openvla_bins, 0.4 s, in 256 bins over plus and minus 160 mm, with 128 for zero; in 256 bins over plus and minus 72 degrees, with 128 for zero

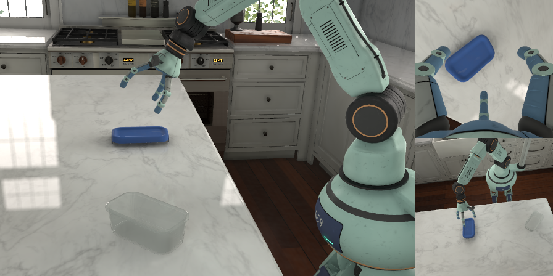R -180 -122 1300, -55 81 21, -56 -54 63, 130, tips 0 -73 147, 63 37 147, -63 36 147. Camera 1421, 4 -93 -36

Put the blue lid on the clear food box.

121 137 131 128 127 128 234 128 128 128 128 128 128 128 128 128
